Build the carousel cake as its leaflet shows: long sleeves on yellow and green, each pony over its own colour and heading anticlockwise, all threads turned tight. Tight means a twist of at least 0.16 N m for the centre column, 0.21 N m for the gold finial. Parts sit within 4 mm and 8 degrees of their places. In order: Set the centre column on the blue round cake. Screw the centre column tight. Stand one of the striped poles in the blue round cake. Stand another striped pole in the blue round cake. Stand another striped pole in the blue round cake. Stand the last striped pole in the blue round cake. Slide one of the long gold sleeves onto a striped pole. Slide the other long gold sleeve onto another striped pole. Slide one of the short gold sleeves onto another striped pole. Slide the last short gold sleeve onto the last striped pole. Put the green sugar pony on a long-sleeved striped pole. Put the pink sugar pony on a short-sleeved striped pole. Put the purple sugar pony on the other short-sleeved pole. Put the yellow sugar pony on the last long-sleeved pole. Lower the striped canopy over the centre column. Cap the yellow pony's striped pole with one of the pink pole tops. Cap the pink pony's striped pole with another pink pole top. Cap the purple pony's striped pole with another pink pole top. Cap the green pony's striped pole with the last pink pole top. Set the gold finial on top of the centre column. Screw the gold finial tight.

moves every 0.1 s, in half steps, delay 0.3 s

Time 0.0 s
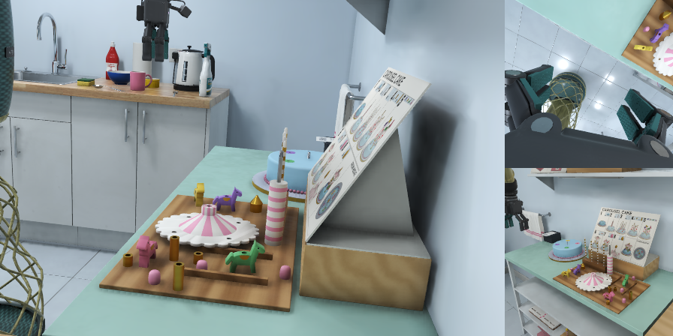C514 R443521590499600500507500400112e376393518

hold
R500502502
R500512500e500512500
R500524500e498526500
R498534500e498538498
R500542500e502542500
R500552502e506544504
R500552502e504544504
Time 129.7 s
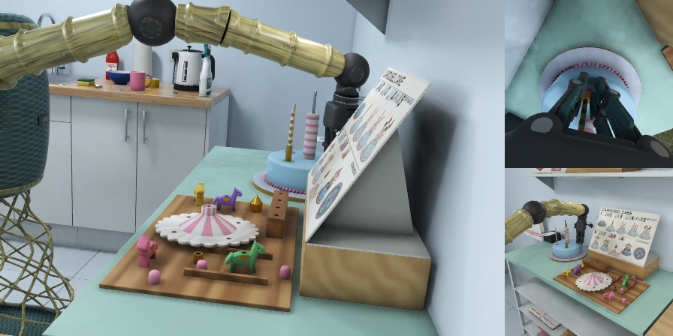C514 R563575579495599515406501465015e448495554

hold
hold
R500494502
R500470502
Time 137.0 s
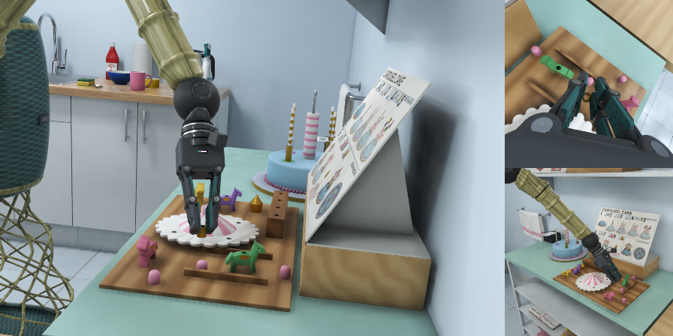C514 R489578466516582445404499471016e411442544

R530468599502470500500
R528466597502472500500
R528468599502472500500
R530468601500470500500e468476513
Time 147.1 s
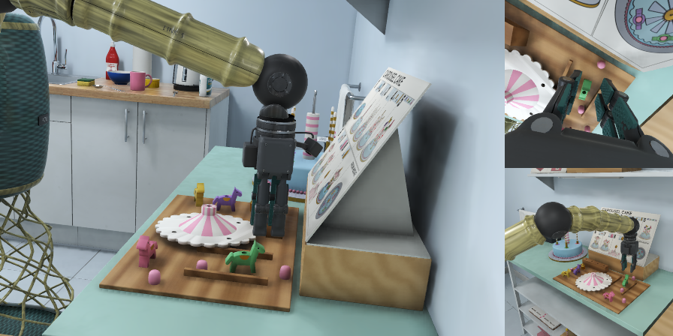C514 R516575457499600501509501400036e401484470

R500498504
hold
hold
hold
R500518500
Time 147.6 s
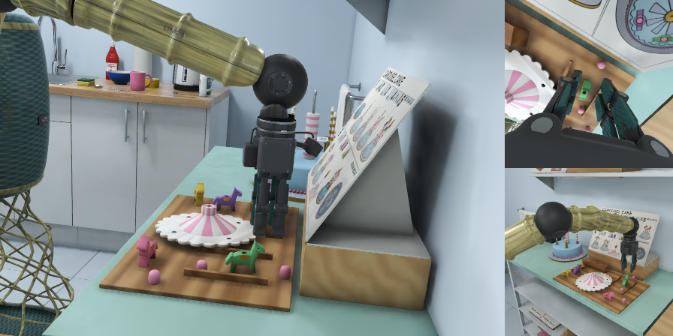C514 R516575458500600500509500400036e401484470

R500540500
R500550502
R500544502
R498534502e504518494
R498522502
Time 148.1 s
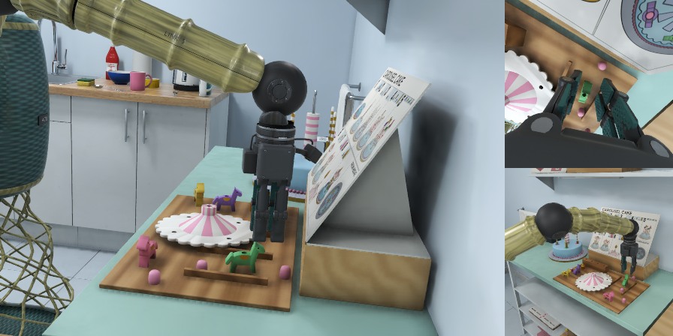C514 R516581458499600500509500400036e402486470

R500510500
R500502502
hold
R498498502500500500464
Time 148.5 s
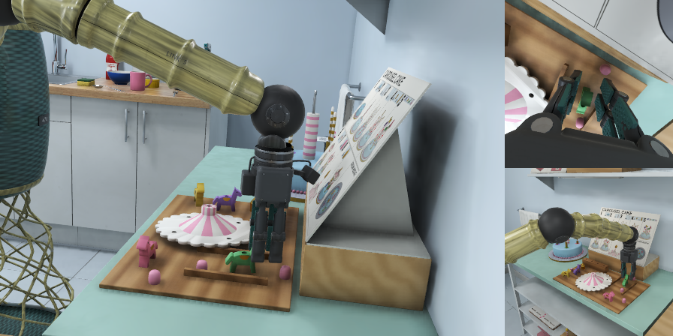C514 R516588458499600500509500400036e403489469

hold
hold
hold
R500496502
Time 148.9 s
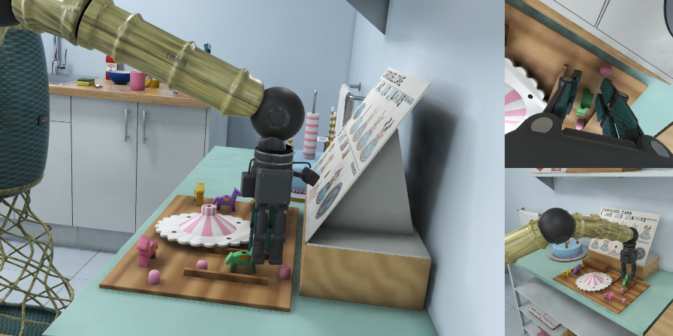C514 R516588458500600500509500400035e403489469

R500480502
R500464502
R500456502
R500456502
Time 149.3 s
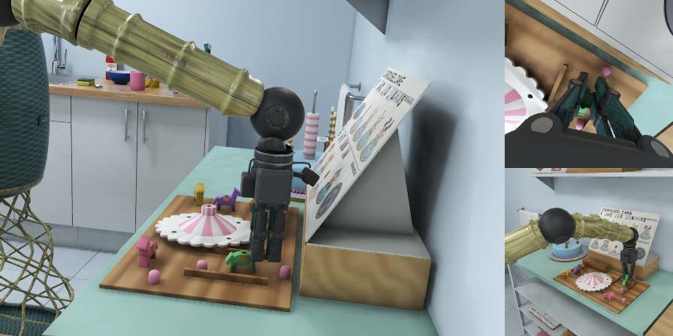C514 R516588458499600501509501400016e403489469

R500466500
R500476500
hold
hold
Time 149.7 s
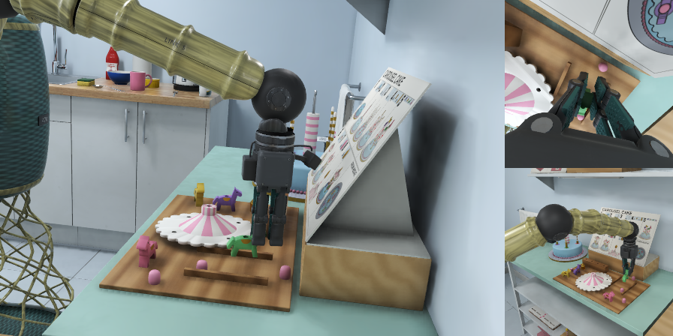C514 R516579458500600501509501400016e401485470

R498498502
hold
R500496506500502500500
R505490528500506500500e500494504
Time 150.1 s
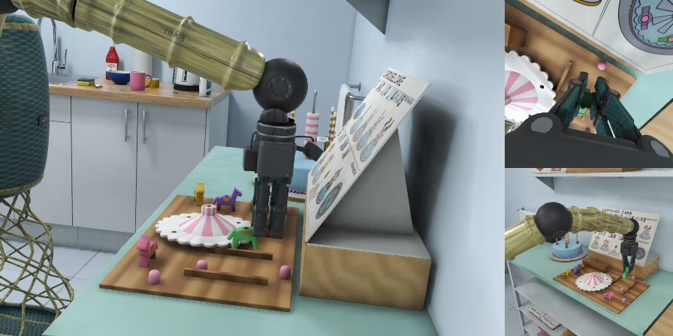C514 R516577458499600501509501400016e401484470

R511480554498512500500
R513468578498518500500
R516462594500520500500
R518460600500522500500e517464542
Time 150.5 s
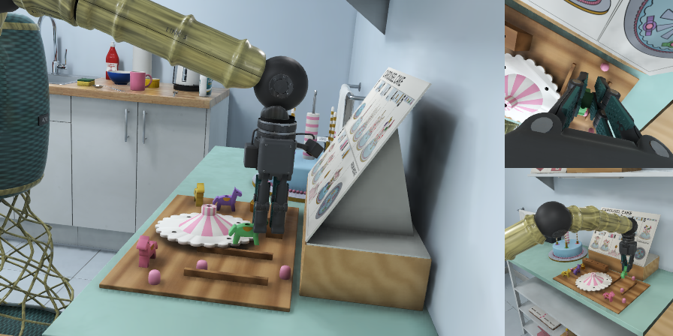C514 R517575463500600500504500400016e402482472

R518462598502522500500
R518462596502522500500
R520460598500522500500
R518460600500522500500e521470554
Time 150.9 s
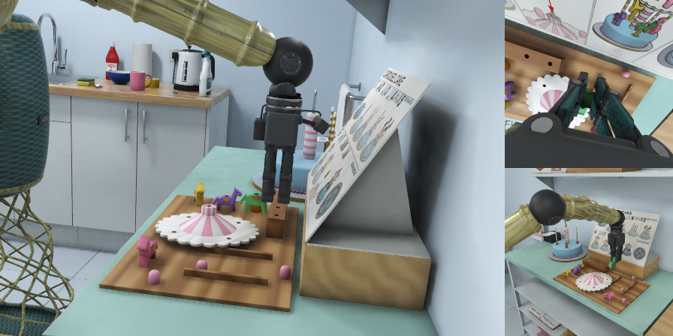C514 R521567484500600500488500401016e406474481

R518462600502522500500e521474552
R518464596502522500500e521474554
R518462598500522500500e521474558
R518462600500522500500
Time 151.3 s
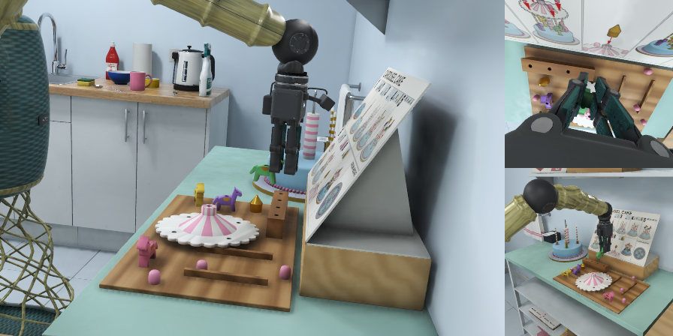C514 R524560503500600500473500404016e409468490

R518460598500522500500
R518462598502522500500
R518464598502522500500e521482562
R518464598500522500500e521486564
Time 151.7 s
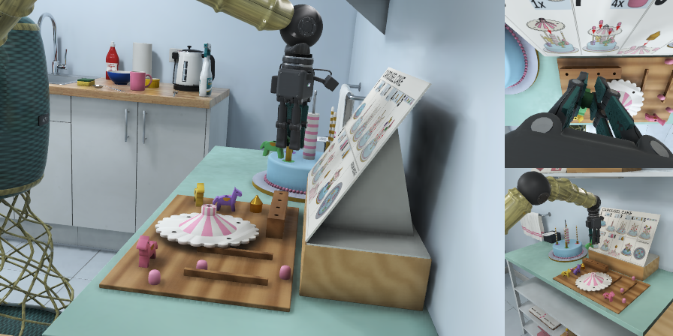C514 R529552524500600500457500410016e413462503

R518464596500522500500e519486568
R518462598500522500500e519490570
R518462598500522500500
R520462598500522500500
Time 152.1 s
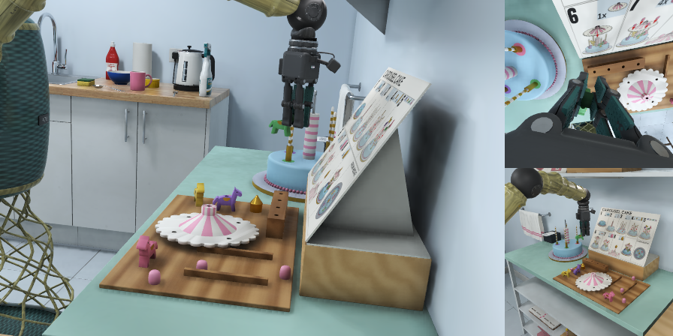C514 R533544545499600500442500418016e418457518

R518464596502522500500
R516470588502520500500
R513478572500516500500e515504550
R511492550500510498500e511506530
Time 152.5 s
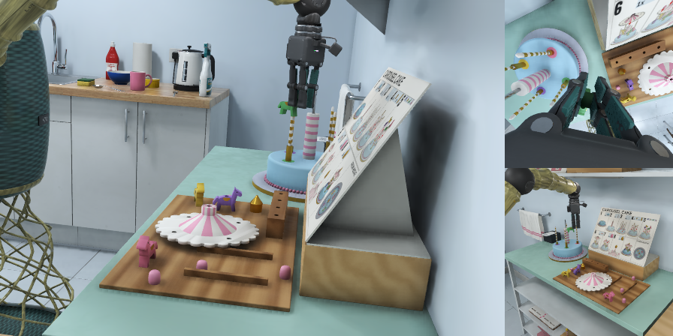C514 R537535566499600500429499429016e422455535

R507504528500506498500
R500506510
hold
hold
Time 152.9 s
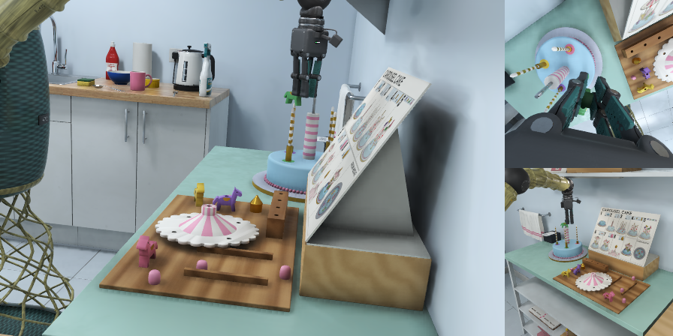C514 R540532581500600500422500438016e425456547

hold
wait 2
R500500500
R500502500
hold
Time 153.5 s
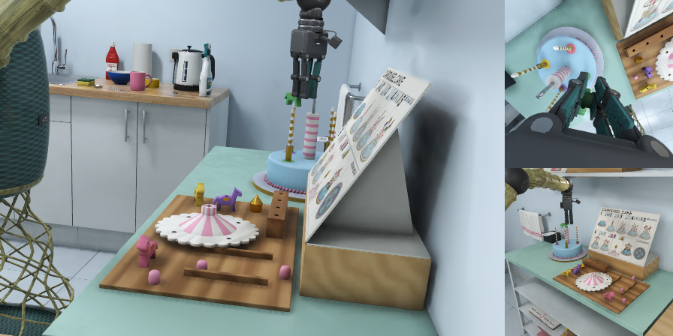C514 R540533581500600500422500438016e425456547

hold
hold
R500512500
R500524500
R500524500
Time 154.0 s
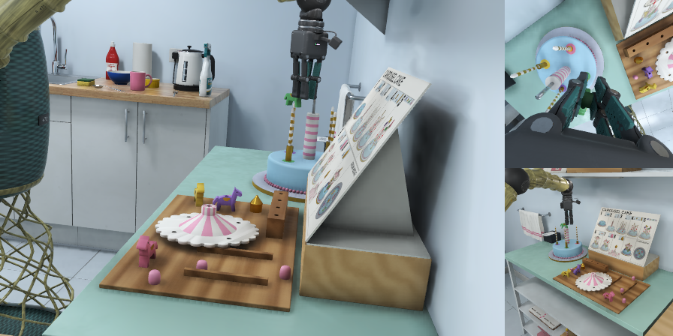C514 R540533581500600500422500438016e425456547

R498514500
R498512500502500500500
R500518500
R500536500
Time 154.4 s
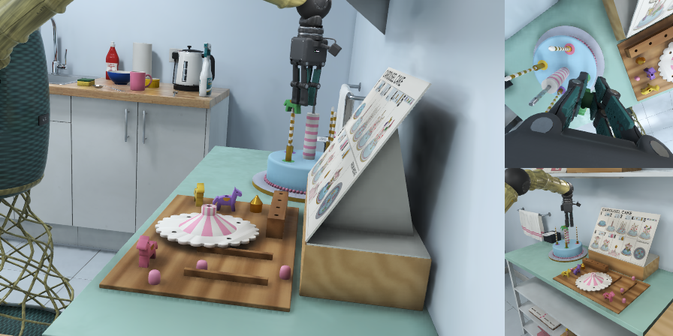C514 R540537581499600500422500438016e426457547

R500550502
R500562502
R500570500e516520494
R500568500e516522494
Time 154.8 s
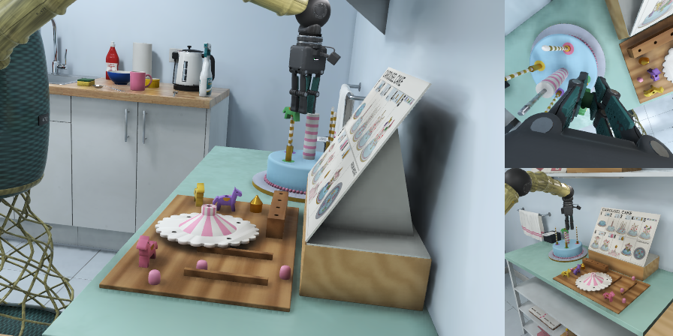C514 R540544581499600501422500438016e427458546

R500554500e512518496
R498538500e508512498
R498524500e506506500
R500510500e504504500
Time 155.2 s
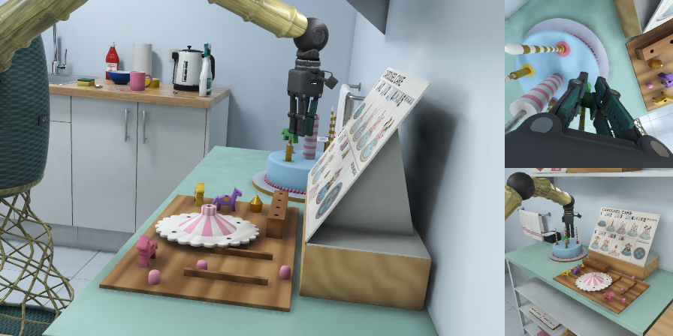C514 R540558581499600501422500438016e430462545

Re502502500
hold
hold
hold
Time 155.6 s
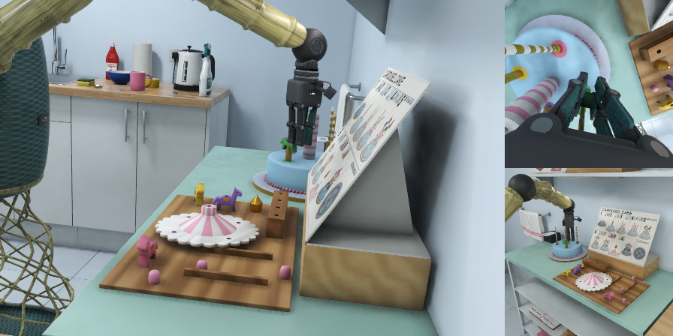C514 R540563581499600501422500438016e431464545

R498500500500500500514
hold
hold
hold
R500496502
